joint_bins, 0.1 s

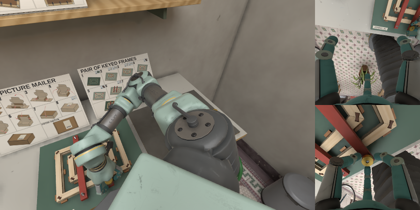R joints 65 46 -97 133 -152 103 71, 319 -185 71, 0 0 -100, -97 23 0, 36, tips 0 -26 147, 22 13 147, -23 13 147. L joints 108 27 -94 108 -108 109 -45, 444 85 345, 0 0 -100, 0 -100 0, 142, tips 0 82 147, 71 -41 147, -71 -41 147. Torso joints 507. Base. Head -65 44. Camera 61 -75 685, 30 -65 -70, -91 -42 0

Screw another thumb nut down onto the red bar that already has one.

138 126 116 128 133 118 93 65 128 128 128 128 128 128 129 128 128 128 128 128 128 128 128 128 255 128 128 128 128 128 128 128 128 128 128 128 128 128 128 128
